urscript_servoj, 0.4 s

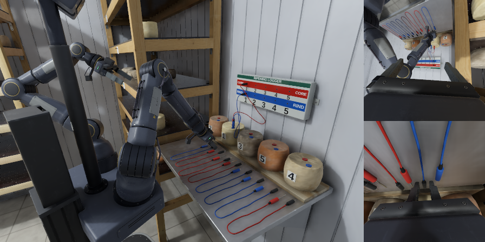R joints -45 53 -45 108 -51 7 86, 557 -166 896, 54 -21 -81, 36 93 0, 26. L joints -31 -39 8 114 4 64 -17, 230 104 1292, 52 -63 -58, 77 64 0, 110. Torso joints 520. Base. Camera -213 -681 1404, 67 65 -36, 68 -73 -5
servoj([-0.7868, 0.9253, -0.7859, 1.8802, -0.8928, 0.1256, 1.5087]) # right
rq_move(195) # right
servoj([-0.5414, -0.6781, 0.1471, 1.9820, 0.0699, 1.1185, -0.2998]) # left
rq_move(0) # left
set_torso([0.520])
set_base([0.000, 0.000, 0.0000])

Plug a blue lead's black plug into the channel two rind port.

servoj([-0.7876, 0.9257, -0.7867, 1.8816, -0.8927, 0.1252, 1.5088]) # right
rq_move(255) # right
